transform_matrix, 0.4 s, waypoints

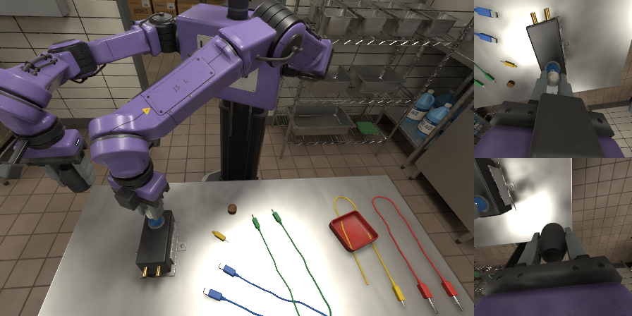R 593 -186 172, 0 0 -100, 45 -89 0, 46. L 589 -6 138, 0 0 -100, 0 -100 0, 25. Base. Camera 778 238 595, -65 -19 -73, -33 94 5
right matrix: 0.894 0.448 0.000 0.593 0.448 -0.894 0.001 -0.186 0.001 -0.001 -1.000 0.172; gripper: 0.046
left matrix: 1.000 -0.001 -0.004 0.589 -0.001 -1.000 0.000 -0.006 -0.004 0.000 -1.000 0.138; gripper: 0.025
base: 0.000 0.000 0.000

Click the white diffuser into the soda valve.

right matrix: 0.894 0.448 0.000 0.593 0.448 -0.894 0.001 -0.186 0.000 0.000 -1.000 0.172; gripper: 0.036
left matrix: 1.000 0.001 -0.002 0.590 0.001 -1.000 0.000 -0.004 -0.002 0.000 -1.000 0.132; gripper: 0.000
